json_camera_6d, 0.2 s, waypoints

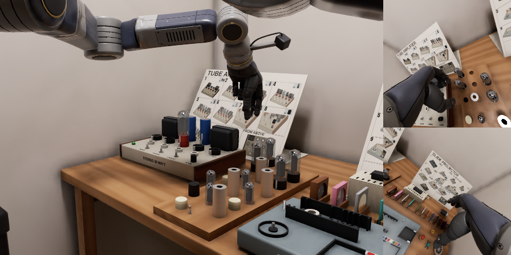R 402 -94 476, 0 98 22, 69 -15 71, 96, tips 15 -12 123, 21 106 124, 4 106 125, -13 107 122, -28 104 102. L 147 -38 884, 0 98 22, -42 20 -89, 38, tips 15 -20 124, 24 -73 125, 6 -73 125, -10 -40 66, -22 -39 59. Base. Camera 342, 0 -98 -22
{"right": {"position": [0.402, -0.094, 0.476], "rotation": [-0.725, -0.151, 0.672, 0.689, -0.154, 0.708], "gripper": 0.096, "thumb": [0.015, -0.012, 0.123], "index": [0.021, 0.106, 0.124], "middle": [0.004, 0.106, 0.125], "ring": [-0.013, 0.107, 0.122], "little": [-0.028, 0.104, 0.102]}, "left": {"position": [0.147, -0.038, 0.884], "rotation": [0.908, 0.089, -0.408, -0.418, 0.196, -0.887], "gripper": 0.038, "thumb": [0.015, -0.020, 0.124], "index": [0.024, -0.073, 0.125], "middle": [0.006, -0.073, 0.125], "ring": [-0.010, -0.040, 0.066], "little": [-0.022, -0.039, 0.059]}, "base": [0.000, 0.000, 0.000]}

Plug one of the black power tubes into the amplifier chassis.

{"right": {"position": [0.402, -0.094, 0.476], "rotation": [-0.725, -0.152, 0.672, 0.689, -0.154, 0.709], "gripper": 0.096, "thumb": [0.015, -0.012, 0.123], "index": [0.021, 0.106, 0.124], "middle": [0.004, 0.106, 0.125], "ring": [-0.013, 0.107, 0.122], "little": [-0.028, 0.104, 0.102]}, "left": {"position": [0.180, -0.026, 0.849], "rotation": [0.919, 0.085, -0.385, -0.394, 0.198, -0.897], "gripper": 0.038, "thumb": [0.015, -0.020, 0.125], "index": [0.024, -0.073, 0.126], "middle": [0.006, -0.073, 0.125], "ring": [-0.010, -0.041, 0.065], "little": [-0.021, -0.039, 0.059]}, "base": [0.000, 0.000, 0.000]}
